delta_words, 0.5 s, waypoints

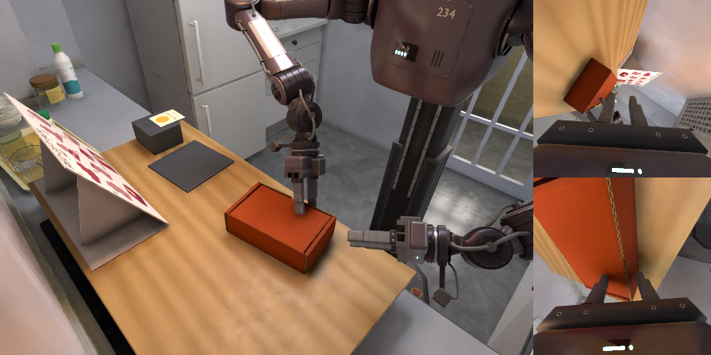R 89 560 570, 3 84 -55, 57 43 69, 51. L 164 496 418, -93 23 30, -33 -87 -37, 24. Camera 711, 0 64 77, 100 1 0

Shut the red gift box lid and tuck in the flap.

R left 8 up 33 away 10 tipnear 1 cw 1 tipleft 2 close 25 L left 11 up 2 away 5 tipnear 5 cw 4 tipright 4 close 24
